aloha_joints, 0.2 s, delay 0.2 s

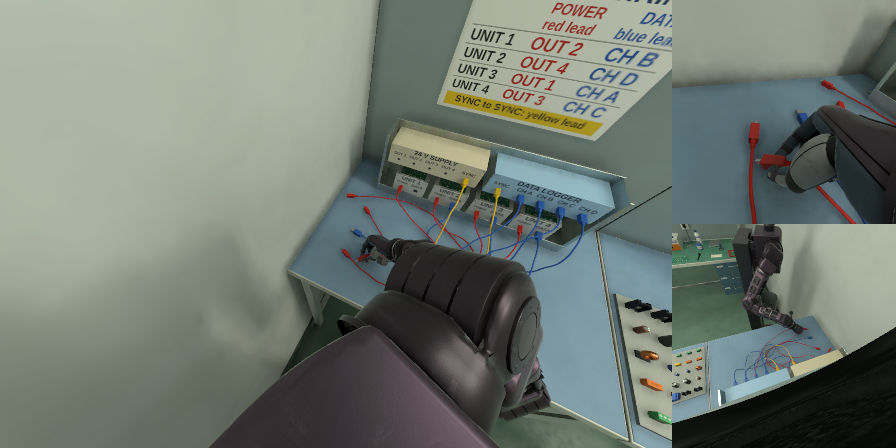R joints -37 14 35 114 52 -49 6, 271 -344 885, 22 39 -90, 86 -50 0, 2, tips 12 27 104, 13 48 105, 5 37 58, -8 34 52, -18 33 47. Torso joints 815. Base. Head -45 55. Camera 100 -54 1526, 41 -40 -82, -71 -71 0
[-0.639, 0.239, 0.606, 1.985, 0.913, -0.854, 0.105, 0.03, 0.012, 0.027, 0.104, 0.013, 0.048, 0.105, 0.005, 0.037, 0.058, -0.008, 0.034, 0.052, -0.018, 0.033, 0.047, 0.815, 0.000, 0.000, 0.000, -0.784, 0.961]

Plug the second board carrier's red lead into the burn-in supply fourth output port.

[-0.669, 0.210, 0.718, 2.099, 0.866, -0.901, 0.294, 0.00, 0.014, 0.042, 0.099, 0.016, 0.033, 0.099, 0.005, 0.037, 0.055, -0.008, 0.034, 0.049, -0.018, 0.034, 0.044, 0.816, 0.000, 0.000, 0.000, -0.782, 0.961]
